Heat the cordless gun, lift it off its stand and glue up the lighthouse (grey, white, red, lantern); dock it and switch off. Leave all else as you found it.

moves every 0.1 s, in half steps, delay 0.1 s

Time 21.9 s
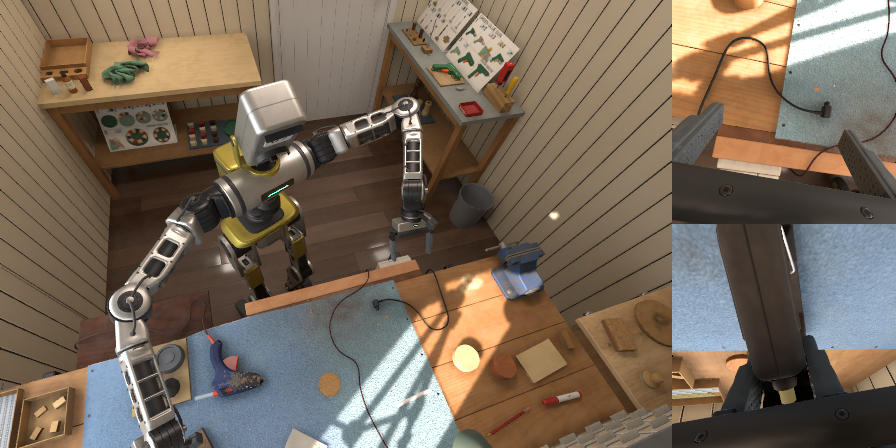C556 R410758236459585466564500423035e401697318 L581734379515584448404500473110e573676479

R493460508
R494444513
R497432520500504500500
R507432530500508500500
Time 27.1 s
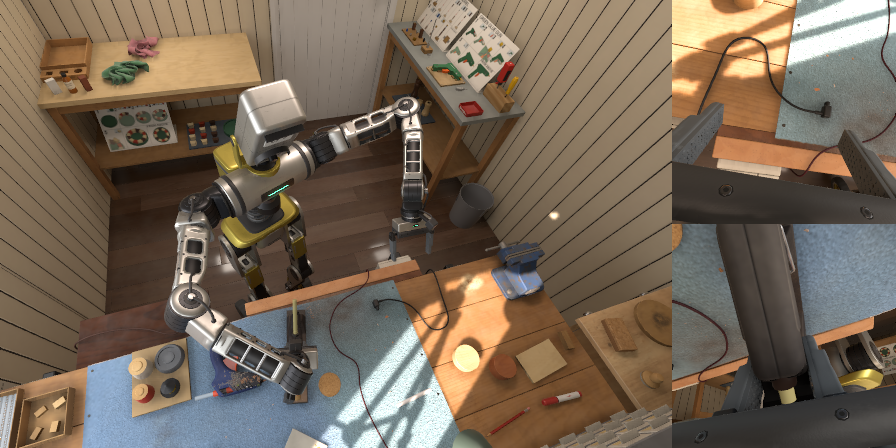C556 R494757315495585553400500490035e434692316 L581734379515584448404500473110e573676479

hold
hold
R500502500500500500533 L494512487506500502460e508506477
R500500500 L488526473515500505460e515508446
R500500500501500498500 L481544457523498508460e516506417
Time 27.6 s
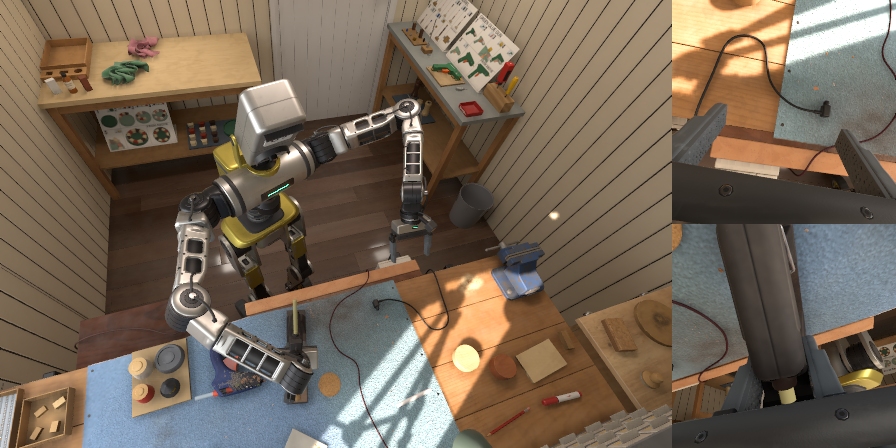C556 R494757315495585553400500490050e434692316 L580736378514586450404500473089e574676477

R501496498 L474554447526498509469e511502394
R501482490 L470560441528498510500e501500380
R502466477 L470562439531498509500e490504376
R503448467 L468562440531498509500e481516377
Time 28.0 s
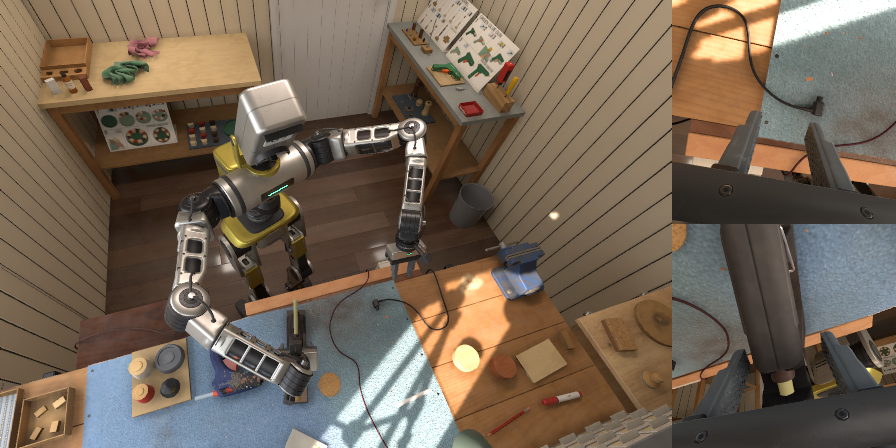C556 R494755313496585553400501490068e434691316 L574748366508595470404499471042e576677455

R504440463 L463560443528498510500e475528383
R503446467 L464558445525498509500e470536392
R502460477 L467556448523498506500e464542403
R502480488 L473544461520498505500e467540425
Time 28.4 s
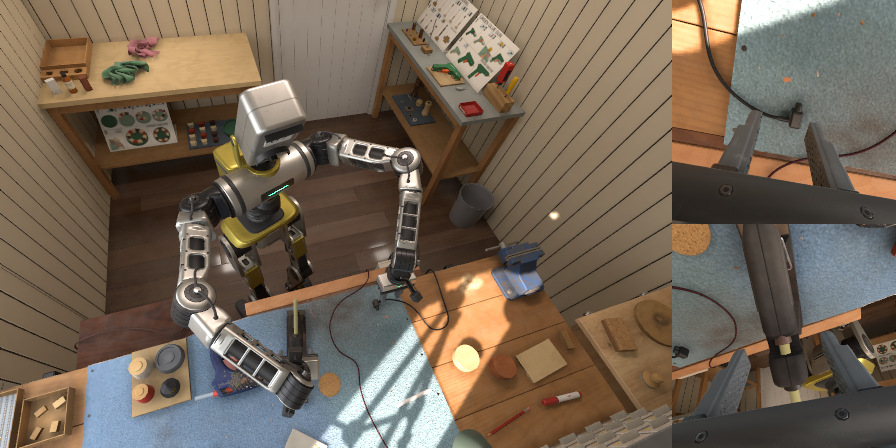C556 R494743306496585553400501491068e438688318 L566762353502600492405500470042e570683429

L479530474511500504500e475528451
L489514488506500502500
hold
hold
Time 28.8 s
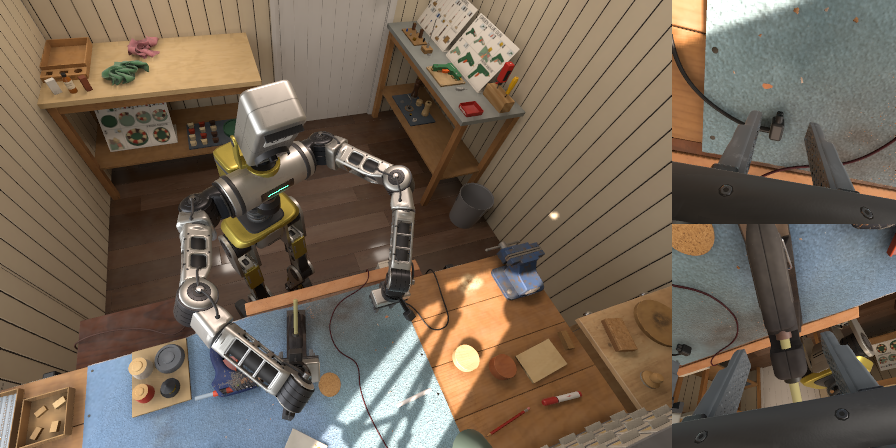C556 R495741305496585553400501490068e439688318 L562767348500600501405500469042e564689416

hold
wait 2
L499514508
L497528516
L495540521498498499500
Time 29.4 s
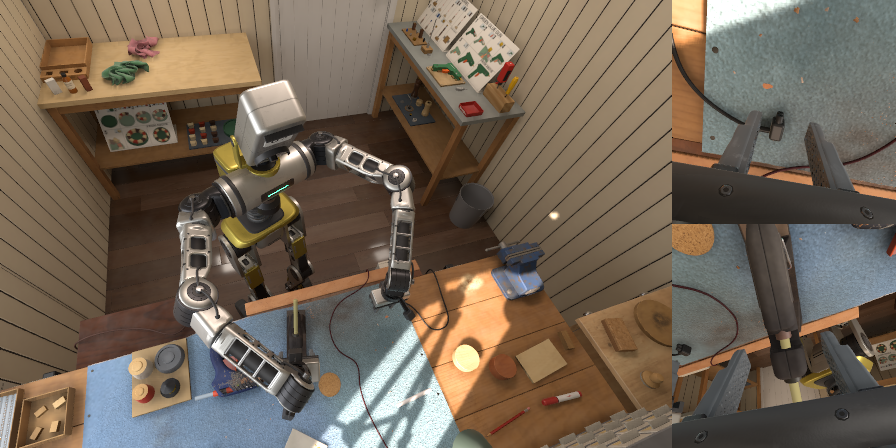C556 R495741305496585553400501490068e439688318 L562768349500600500405500469042e564689417

L495544521
L497542516
L497536508
L499528502
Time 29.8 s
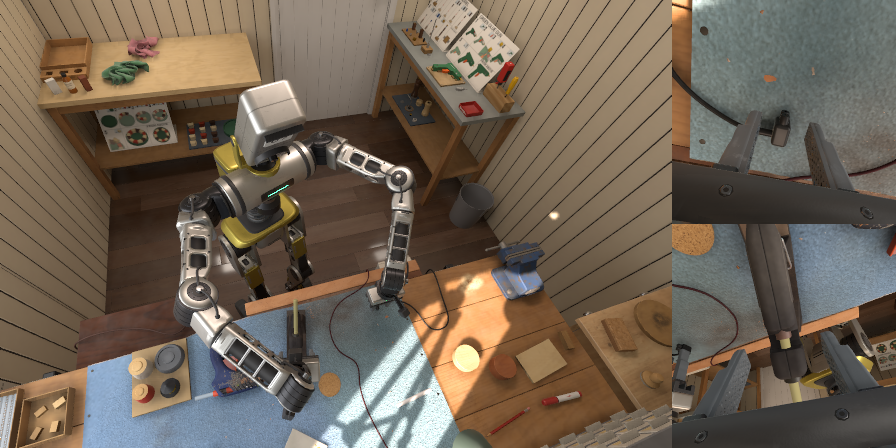C556 R495741305496585553400501490068e439688318 L561777353500600499405500468042e566693419

L500522500
L500512500
hold
hold
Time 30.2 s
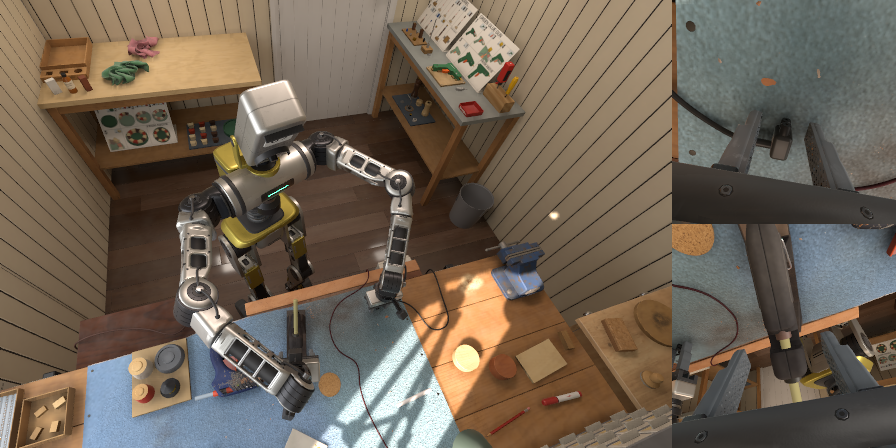C556 R495742305496585553400501490068e439688318 L561782354500600499405500468042e566696418

L500500500500500500460
L500500500500500500460
L500500500500500500467
hold
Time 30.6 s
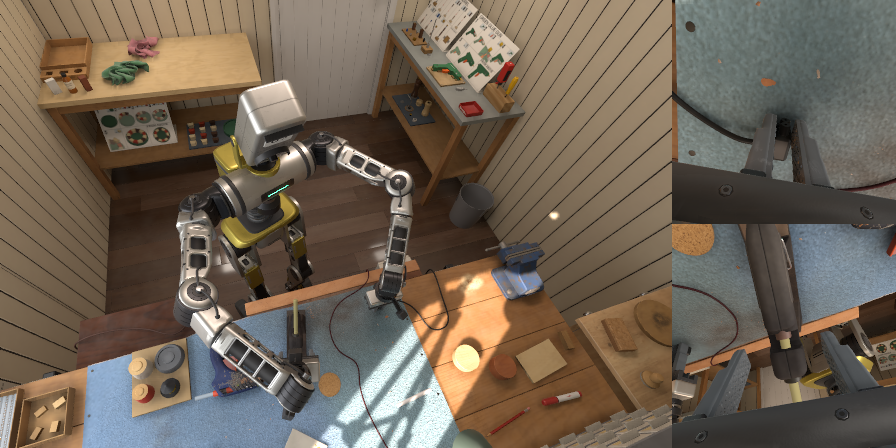C556 R495741305496585553400501490068e439688318 L561782354500600499405500468016e566696418

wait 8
R504498501496492499474 L500478500e498482499
R507496505493484495500 L499458502501498503500e500470506
R510492508489478494500 L498454506504490508500
R514492509487472494500 L495462509506480513500
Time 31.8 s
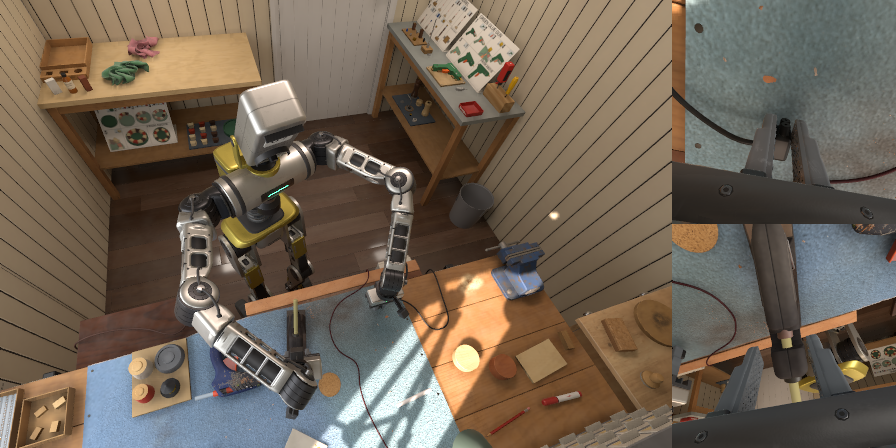C556 R495741305494586551401502484042e440687319 L561778354500600500405500468016e566692419

R516492510488468492500 L494474511507474515500
R516492510486466491500 L494486513509472518500
R514492509486468491500 L492492512509472518500
R516494510487468494500 L492492510509470518500
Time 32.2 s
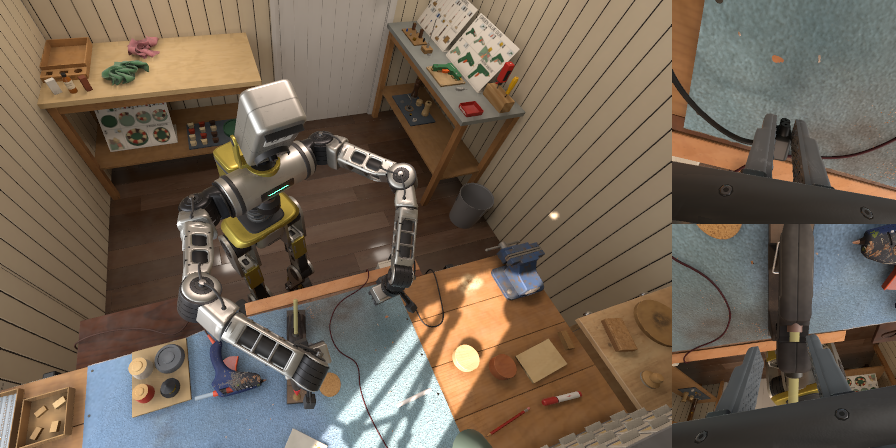C556 R499739307488591539408505461042e442683320 L560771356488599504413492451016e568691421

R518496510487468494500 L492490510509470518500
R517496512487468494500 L492490510509472518500
R517496512487466494500 L494490511509472518500
R517498512489466494500 L495490509509472518500e504500508
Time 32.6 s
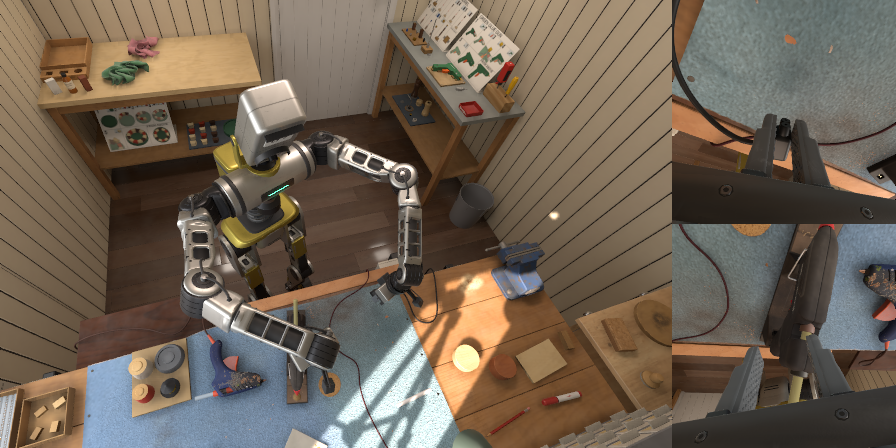C556 R502738309485595527421504439042e444681321 L558769358474596507428485432016e569693423

R518500515489468494500 L495490507509472518500e504504506
R518502515488468492500 L494490506509472516500e506506513
R518502517490466492500 L495490507509472518500e508510513
R519502517489466494500 L496490505509472518500e506506513
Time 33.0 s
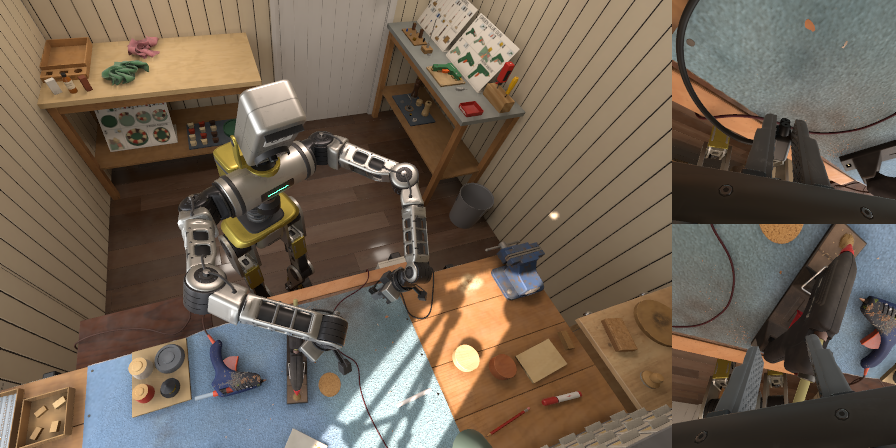C556 R506738312484598514439502420042e445678323 L557767360460591506447482417016e571695425

R521504518489468494500 L496490505509472518500e507506511
R521506520489468494500 L496488505511472518500e509518516
R518506521489466494500 L496488505511472518500e511522518
R520506522490466492500 L497490503509472518500e511520518
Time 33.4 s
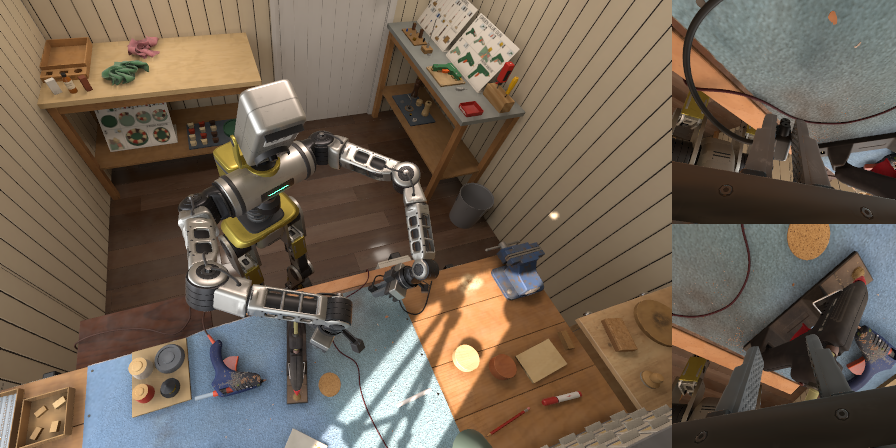C556 R511739316486599502462497408042e447677324 L556765361447584502469483406016e572697428

R520506522490468492500 L499490504509472518500
R522506522487468494500 L499488502511474518500
R521506524487466494500 L497488501510474520500e509520518
R521506524490466492500e499498502 L498488499511472518500e509528522
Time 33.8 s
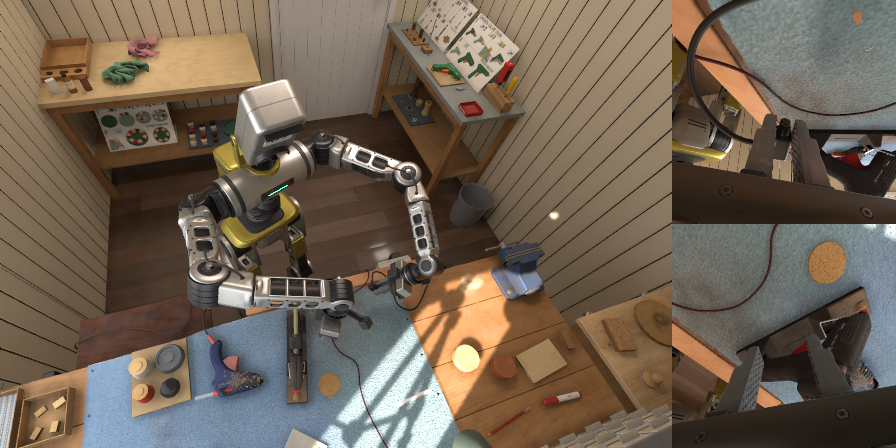C556 R515740321493599490487489401042e448675325 L555762362436576496492488401016e574701432

R521506524490468492500e504494506 L502488501511472518500e507528522
R521506524490468492500e506492506 L502488501511476518500e506526519
R521504524490466492500 L502492501509480516500e504520514
R521504524488466492500 L500494500507486511500e502514511
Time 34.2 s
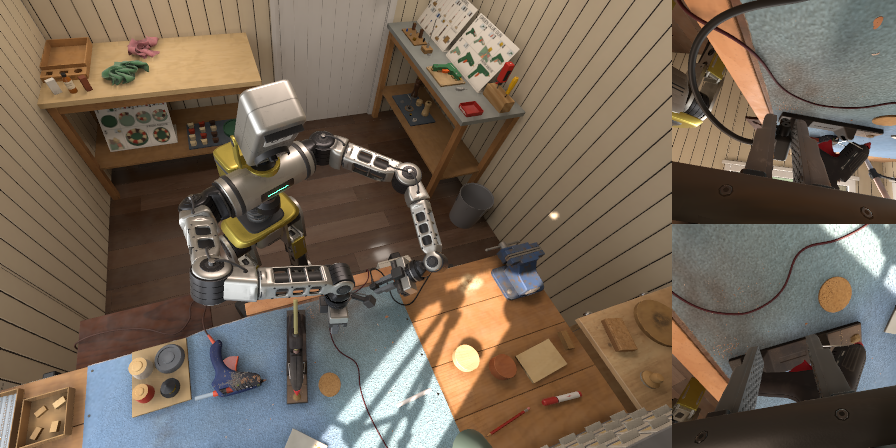C556 R520742327502598481511481402042e449674326 L555759362427567488514496401016e576707436

R521504524487468494500 L500496500502492505500
R521504524489468494500
R521504524490468492500
R521506526488468492500
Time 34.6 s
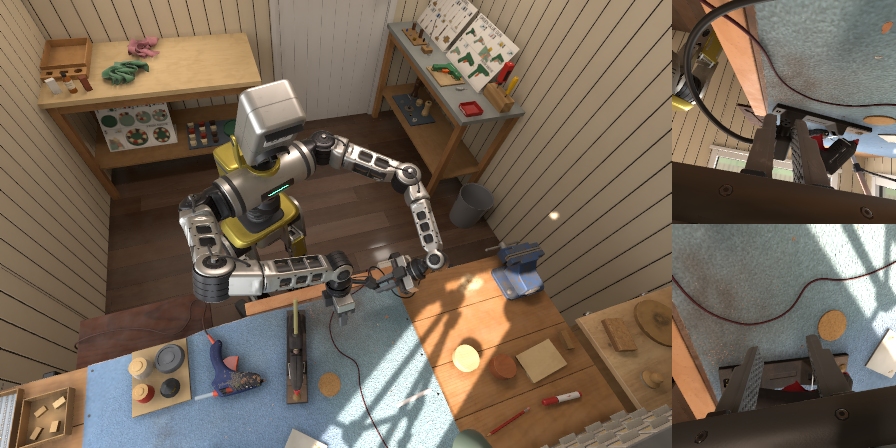C556 R525743332513596474534471411042e451673327 L556759362425564484521500402016e577708438

R522504527487466494500
R522504527489466494500
R521504526489468494500
R519504526488468492500
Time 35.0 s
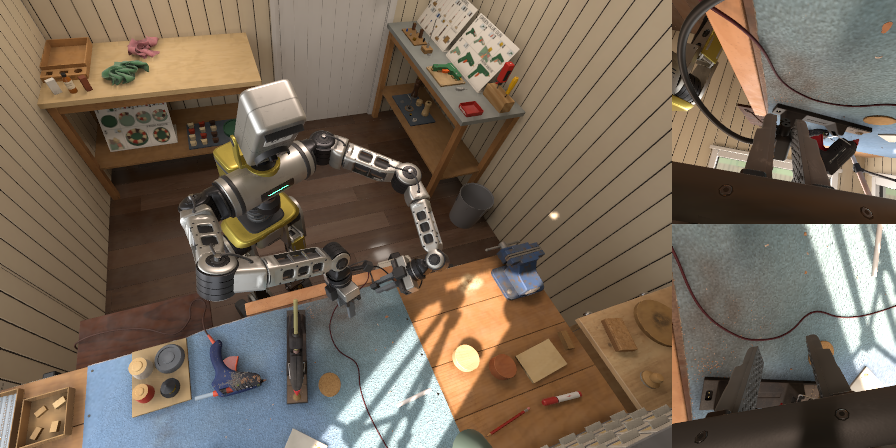C556 R531744339526592470556460427042e453673328 L556759362425564484521500402016e577708438

R521504526488466492500
R521504526489466494500
R521504526489468494500
R520504528489468494500
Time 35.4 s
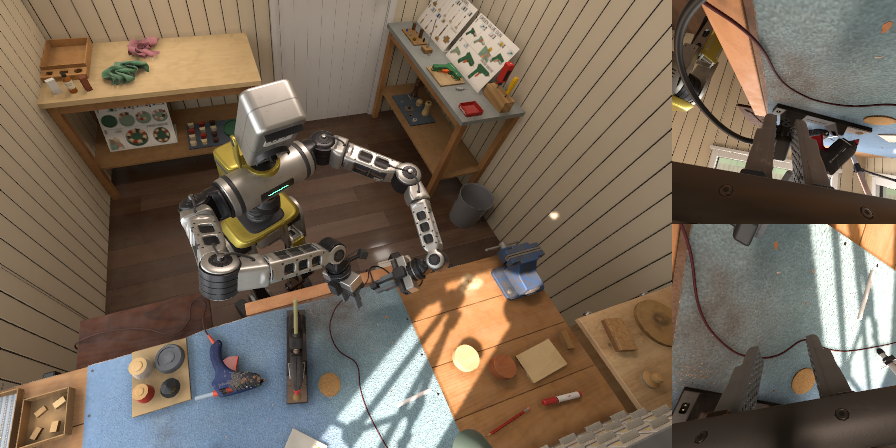C556 R535744344537588470569452445042e453673328 L556759362425564484521500402016e577708438

R520506528489466494500e508496507
R519506530489466494500e508496507
R519504530487468494500
R517504529487468494500
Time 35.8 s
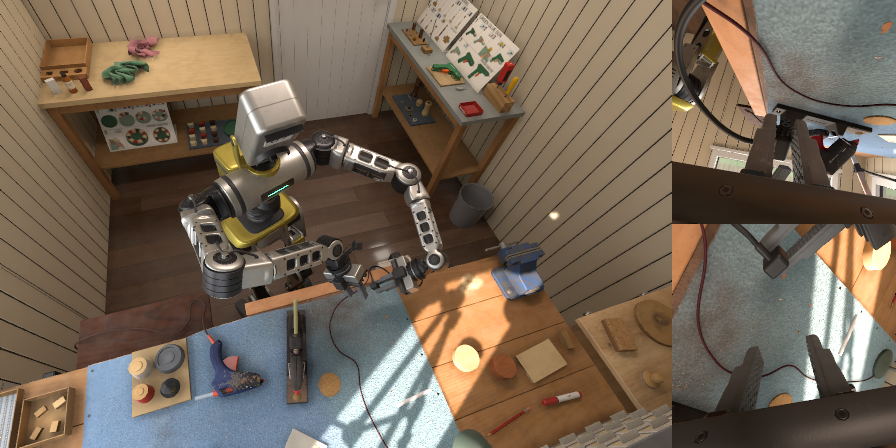C556 R539746350548584474578445469042e455673330 L556759362425564484521500402016e577708438

R517504529490466492500
R519502532490466492500
R517502531488468492500
R516502533488470492500
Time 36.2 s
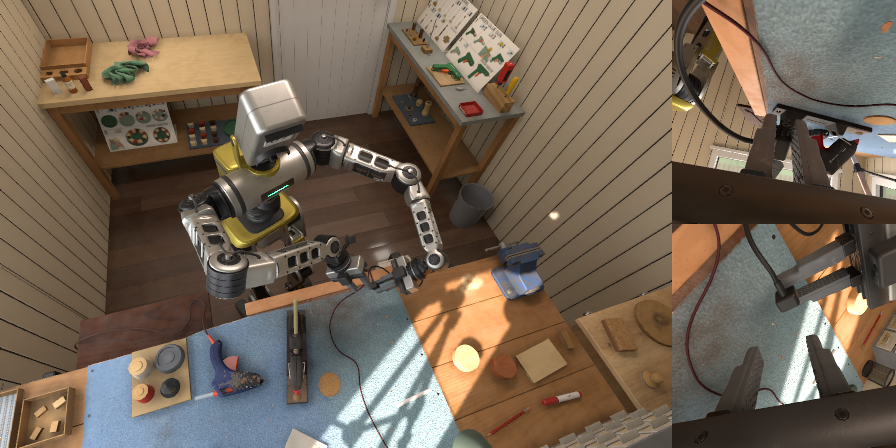C556 R544746357559579480579439495042e457674330 L556759362425564484521500402016e577708438

R512502527491474495500
R509502518493482495500
R504502508497490497500
hold
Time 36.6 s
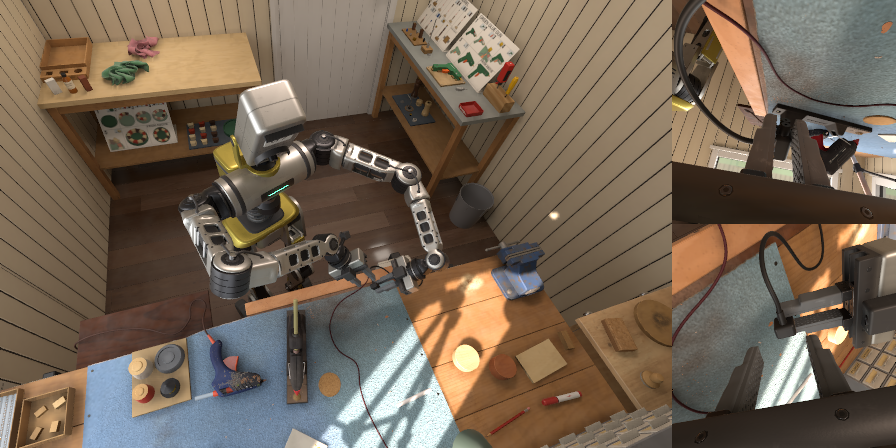C556 R547747362566574487576436515042e458675330 L556759362425564484521500402016e577708438

hold
hold
R509508499
R520518498499502502500
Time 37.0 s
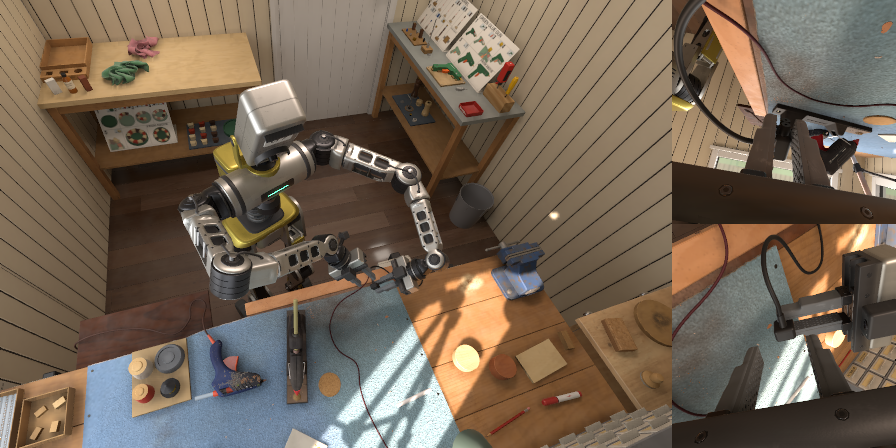C556 R547747363566574488575436516042e458676330 L556759362425564484521500402016e577708438

R525524496
R525526496499500502500
R523524495
R518520498501500503500
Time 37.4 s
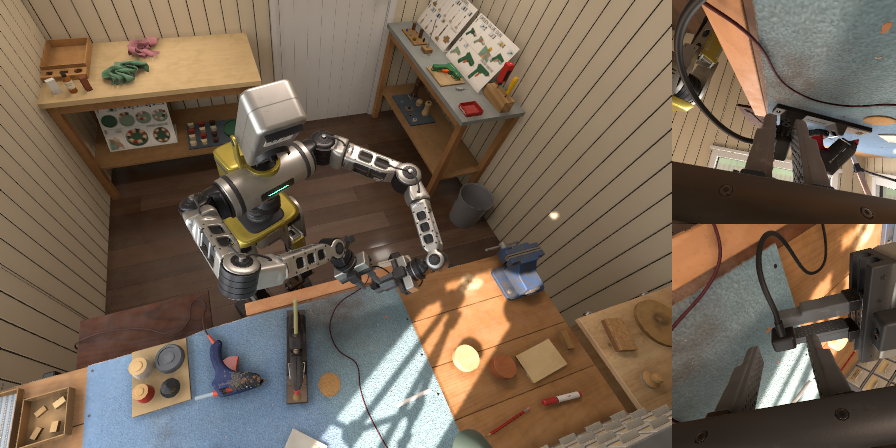C556 R551752362565575487576437516042e463679331 L556759362425564484521500402016e577708438

R511512499
hold
hold
R500498500500500500460
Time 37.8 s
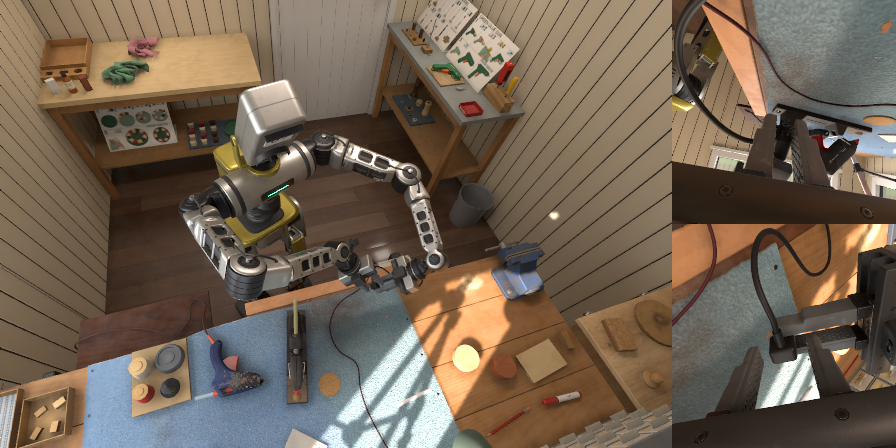C556 R554755361564576487577438515042e465681332 L556759362425564484521500402016e577708438

R501500498500500500460
R500500500498500499473
hold
hold
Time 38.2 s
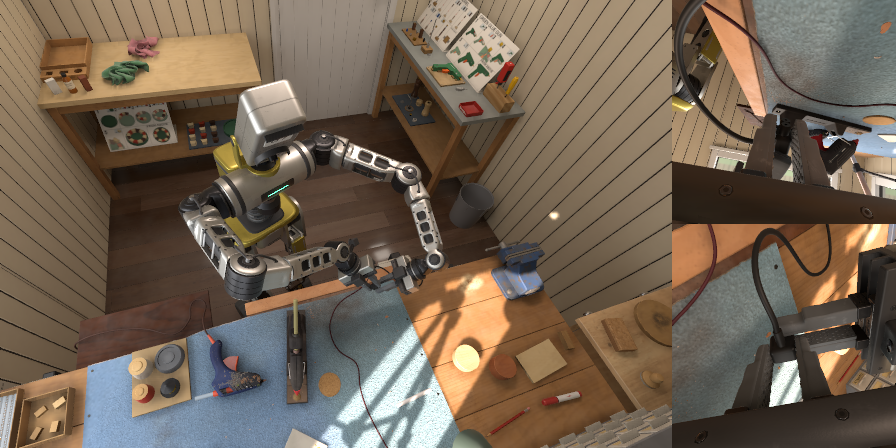C556 R554755361564576487577438515023e465681332 L556759362425564484521500402016e577708438

hold
hold
hold
L500500500502500501500
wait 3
L500500500500500500526
hold
hold
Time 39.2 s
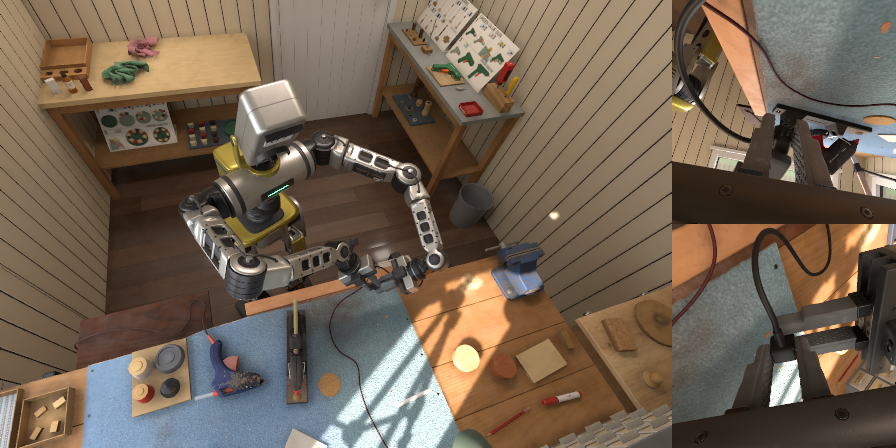C556 R554755361564576487577438516023e465681332 L556759362425564484520500402034e577708438

hold
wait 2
L506494502
L518484504
R491500497501500504500e496488501 L535472510
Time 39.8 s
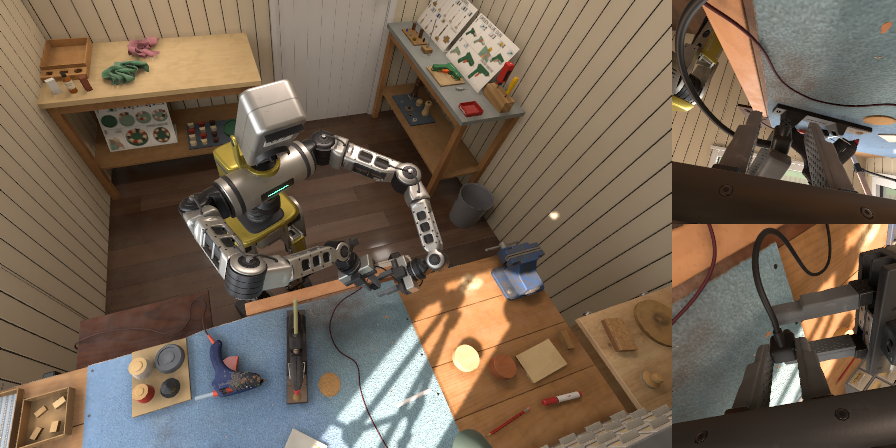C556 R554755361564576487577438516023e465681332 L556758362425564484520500402042e577708438

R470502494499502508500e491480501 L547464516
R446506490499502516500 L543468523
R422510486498504525500 L528482529
R407512481495504528500 L515494524
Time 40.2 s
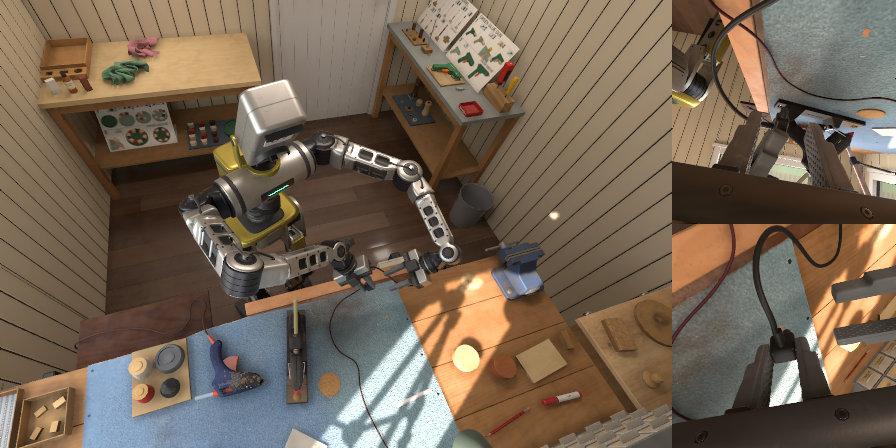C556 R548755360559580486581443515023e463678332 L565752366425564484521500402042e577706439

R401512480494504530500
R399510480495506532500 L501500503
R398510482495506532500e467472497
R399510480495504532500e467474497 L500500500
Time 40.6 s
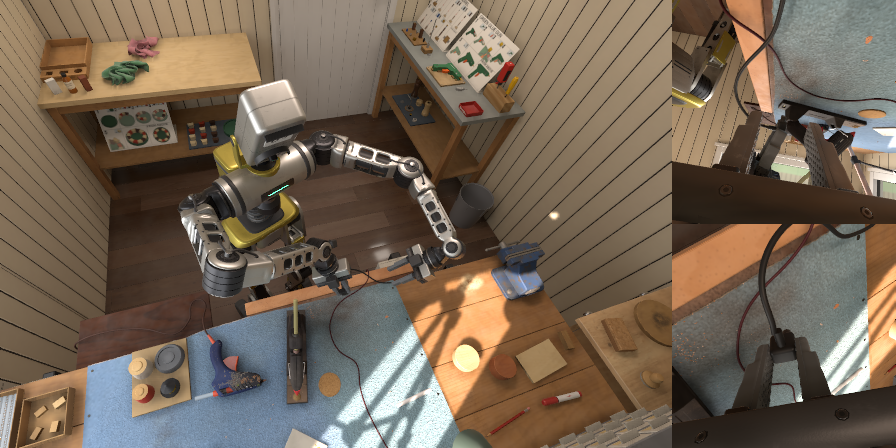C556 R526758356539590481592463514023e454672330 L567751369425564484520500402042e578705442

R400508478495504532500
R404512471496504530500
R411518465494504530500
R425518466495504526500
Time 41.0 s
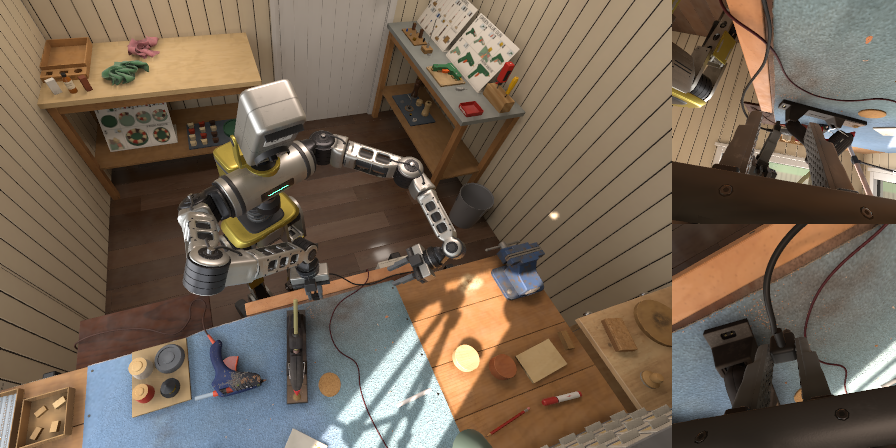C556 R504760352517596477598485511023e446668328 L567751369425564484520500402042e578705442

R445512475496502518500
R467508484497502509500
R486504493e499494504
hold
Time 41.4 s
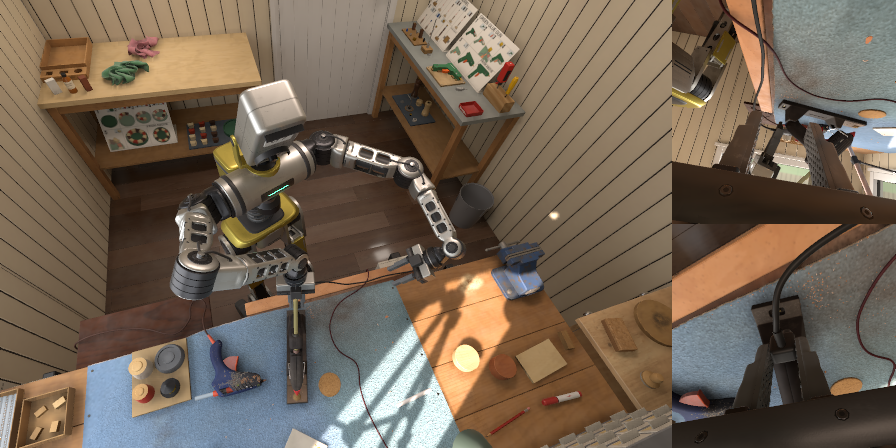C556 R492763346503597474600499509023e442668326 L567751369425564484520500402042e578705442

hold
hold
hold
hold
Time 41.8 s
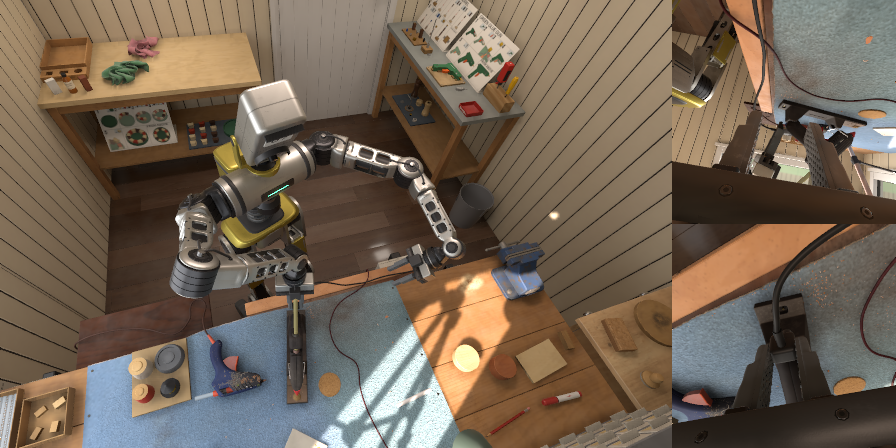C556 R491763346503597474600499509023e442667327 L567751369425564484520500402042e578705442

hold
hold
hold
hold
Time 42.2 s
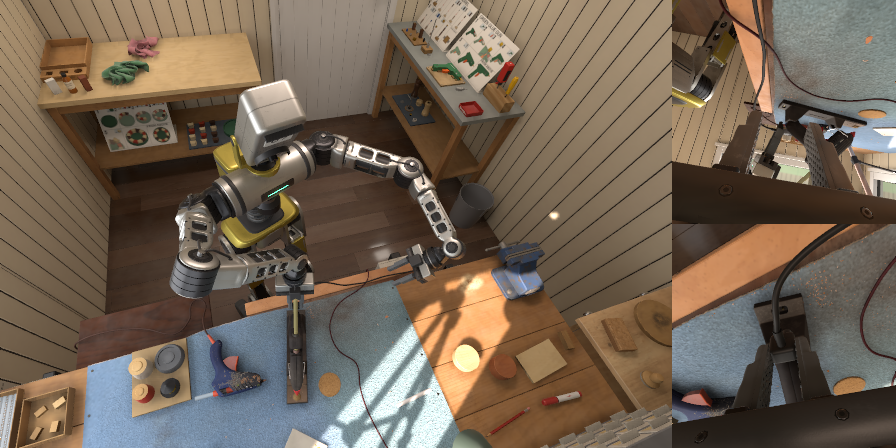C556 R491763346503597474600499509023e442667327 L567751369425564484520500402042e578705442

hold
hold
hold
hold
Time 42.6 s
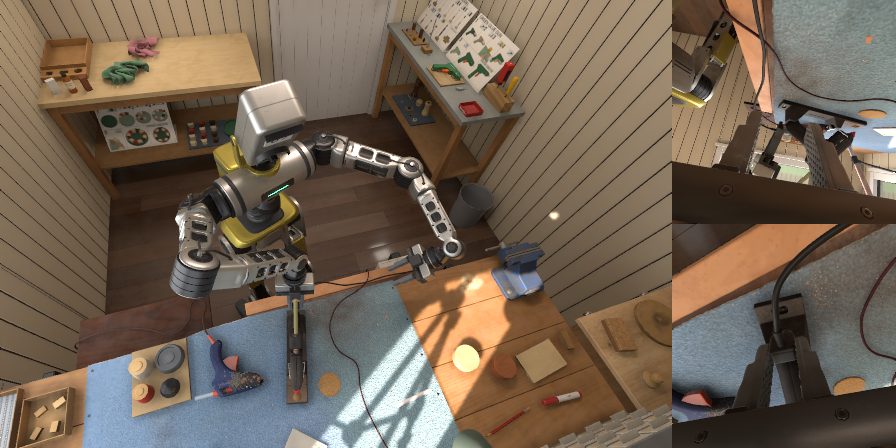C556 R491763346503597474600499509023e442667327 L567751369425564484520500402042e578705442

hold
hold
hold
hold
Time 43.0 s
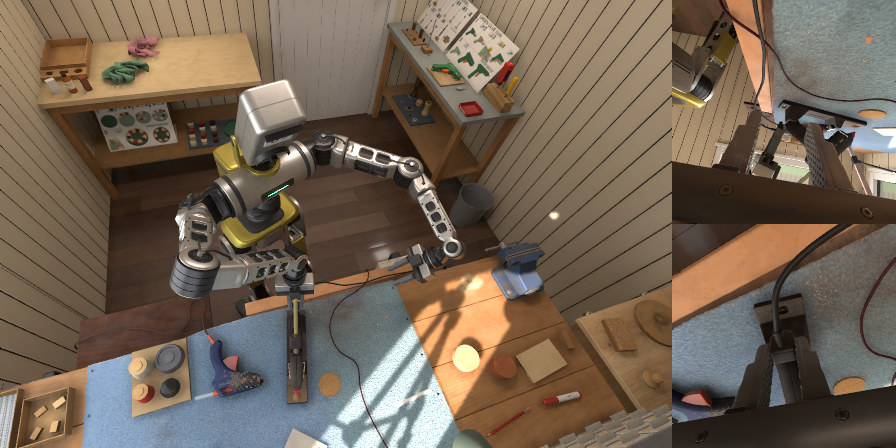C556 R491763346503597474600499509023e442667327 L567751369425564484520500402042e578705442

hold
hold
hold
R498510499493498502500e513510498
R498522499487498500500e528520499
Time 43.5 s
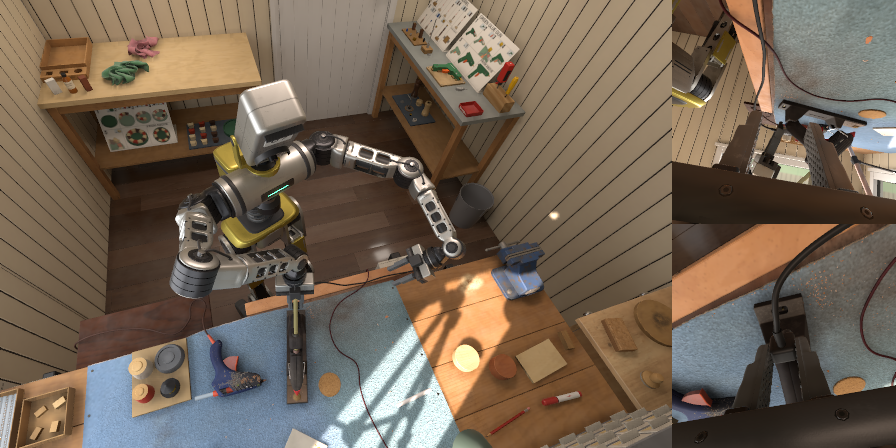C556 R491763346503597474600499509023e442667327 L567751369425564484520500402042e578705442

R500534500481500500500e542528502
R499538502477500498500e556530511
R499532502480498497500
R499524502485498499500
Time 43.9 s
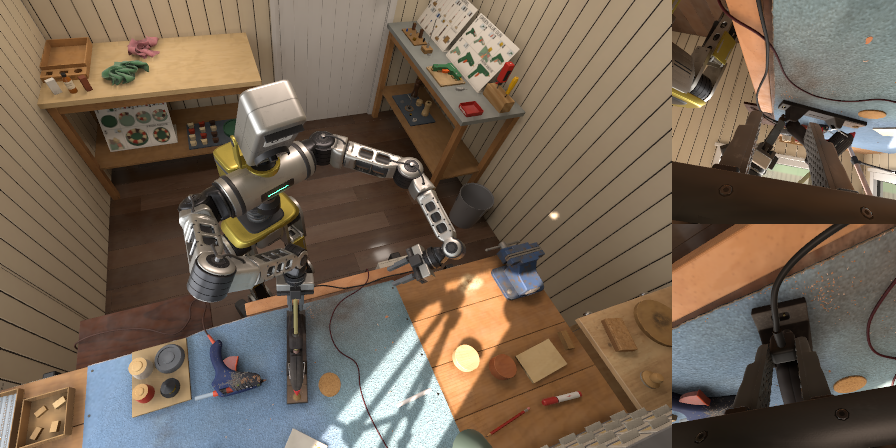C556 R491770346503592461600500509023e451673327 L567751369425564484520500402042e578705442

R498518499
R498514499
R499508502500500500500
R501506504
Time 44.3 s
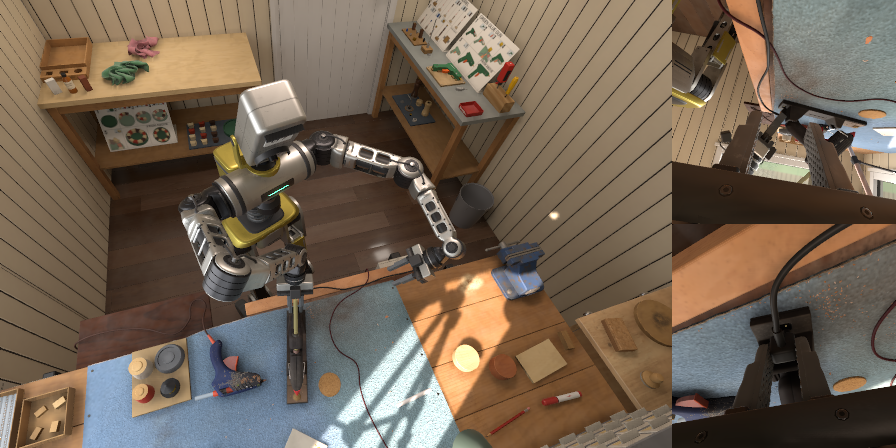C556 R491774346504589455600501510023e456676329 L567751369425564484520500402042e578705442

R500504506
R498504506
R498504506
R497504508
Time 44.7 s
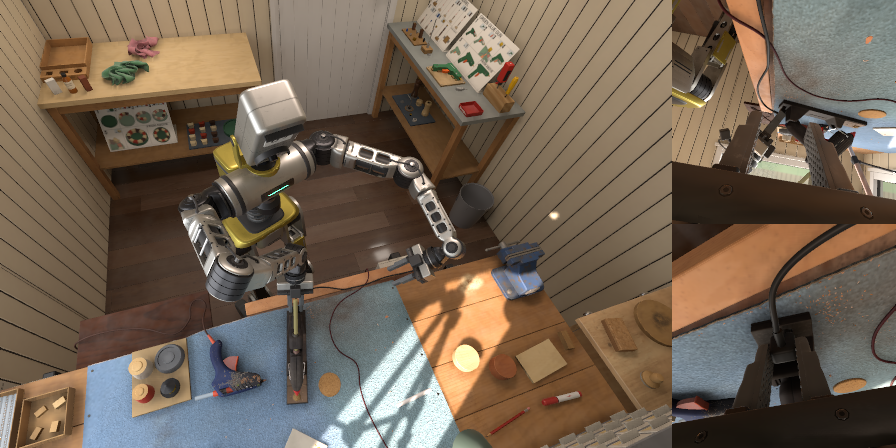C556 R491775347504589455600501509023e458677329 L567751369425564484520500402042e578705442

R497506508510500501500
R499508502518500502500e465516473
R499510497522500503500e453524465
R499512496525498502500e452524468
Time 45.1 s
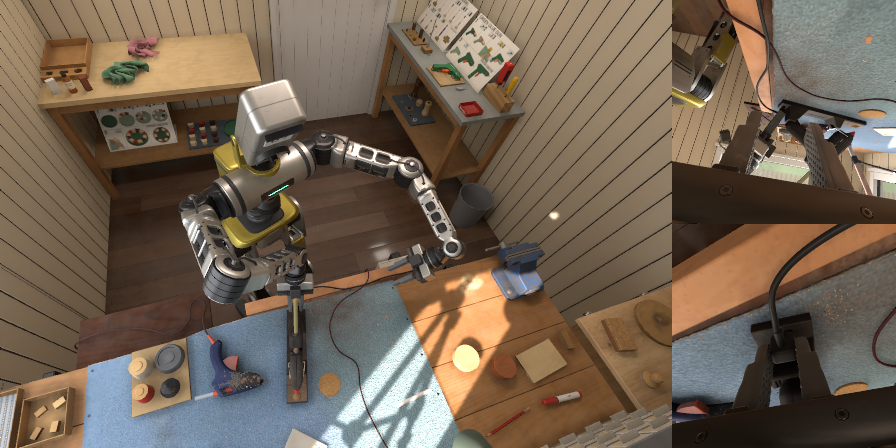C556 R491775347503591459600500509023e455678327 L567751369425564484520500402042e578705442

R500516494520500503500e460526474
R500522494516500501500e469530479
R500526494e481532483
R499524496504500501500e493530489
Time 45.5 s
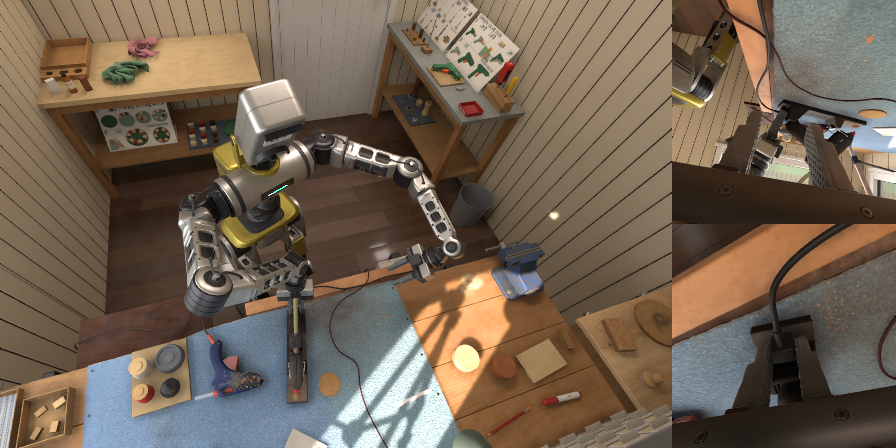C556 R491777346502596474600500509023e445684321 L567751369425564484521500402042e578705442

R498526495
hold
hold
hold
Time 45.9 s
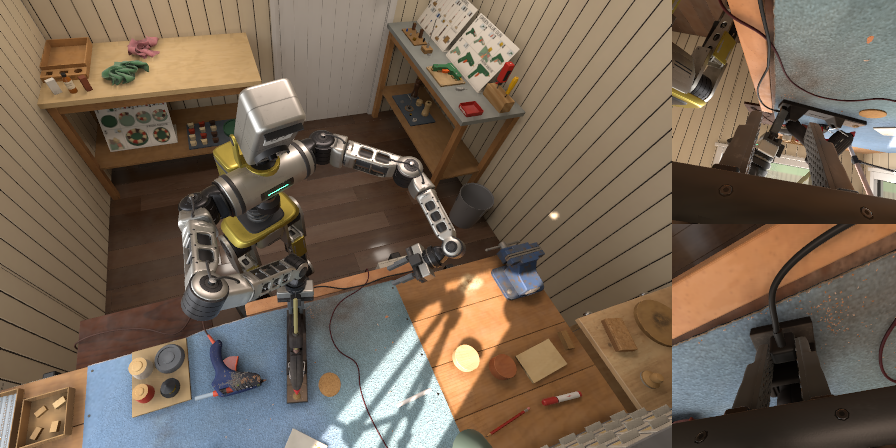C556 R491777346502596474600500509023e444685320 L567751369425564484520500402042e578705442

R499518496 L513508506496504494518
R499512497 L526518517491508489500
R498504499500498500500 L539526528488514481500
R500500500500498500519 L546530537483518475500
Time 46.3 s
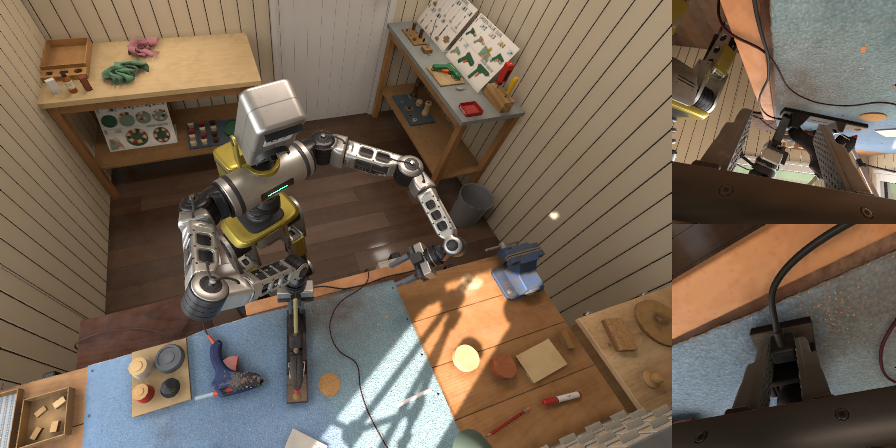C556 R491777346502597474600500509023e444685320 L571753372428568484516494401060e578706444

R500498500 L547530542481518474500e507490536
L546530544481520474500e507494534
L547530542483520475500e505500534
R500498500 L547530542483520475500e505500535
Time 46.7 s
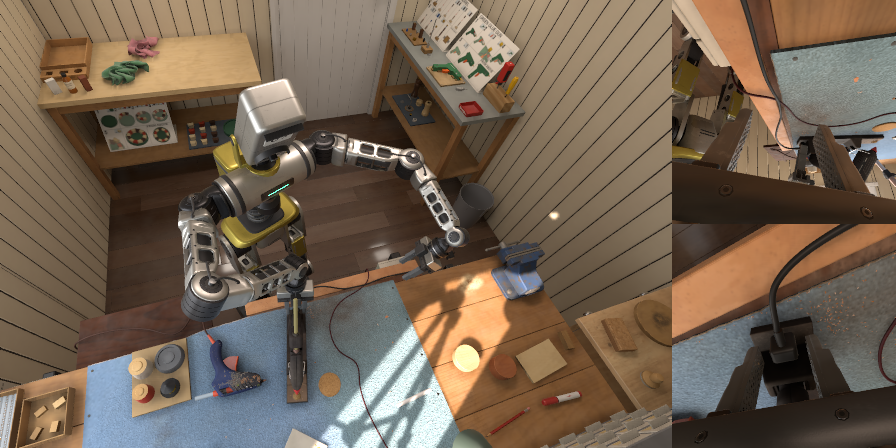C556 R491777346502597474599500510042e444684320 L581760381440578484498478402060e580705451

R499486504 L547526542483520475500e501500539
R499474508 L548528540483520475500e499504540
R501462511 L546530539481520474500e501504539
R500454513 L546530539481520474500
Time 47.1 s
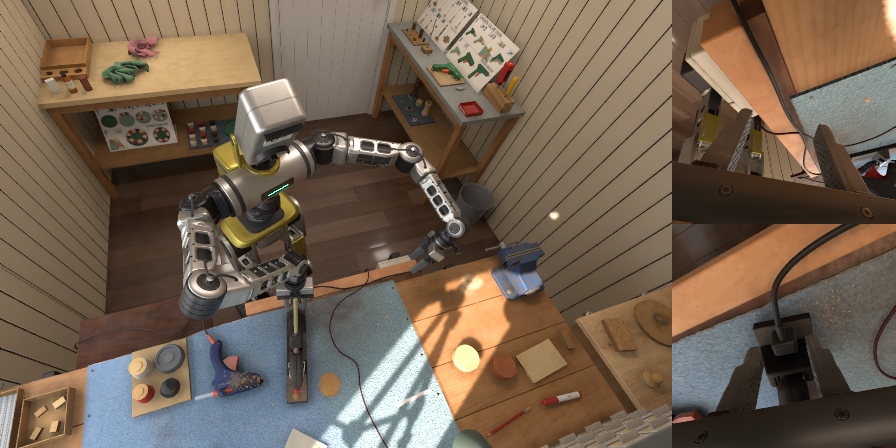C556 R491772348502597474599500510042e444682321 L592766390453586480478467408060e581705459

R498460512 L546528539484518473500
R499472508 L546528539484518473500
R499486504 L548530540484520473500
L546530539484520473500
